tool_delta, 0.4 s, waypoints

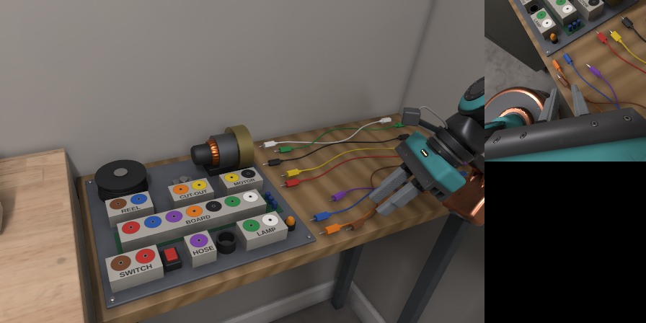R 258 412 487, -58 81 -4, -7 0 100, 25. Camera 461, 3 57 82, 100 -5 0

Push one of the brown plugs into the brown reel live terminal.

R506497534500500500513
